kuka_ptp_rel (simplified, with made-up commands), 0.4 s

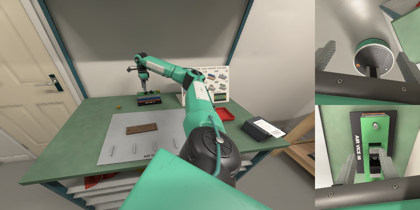R joints 99 71 -88 71 -91 101 127, 581 -648 143, -1 -1 -100, 79 -61 0, 40. L joints 127 27 -114 69 122 -97 37, 671 208 326, 0 0 -100, 0 -100 0, 110. Torso joints 564. Base. Head -58 36. Camera 102 -76 511, 43 -69 -59, -85 -53 0

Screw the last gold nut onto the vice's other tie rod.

R: PTP_REL {A1 0.75, A2 -8.88, A3 -2.24, A4 -1.91, A5 1.93, A6 -1.50, A7 -19.81}
L: PTP_REL {A1 0.10, A2 -0.10, A3 0.05, A4 -0.21, A5 0.06, A6 -0.19, A7 -0.06}
SET_torso({t1 -1.8})
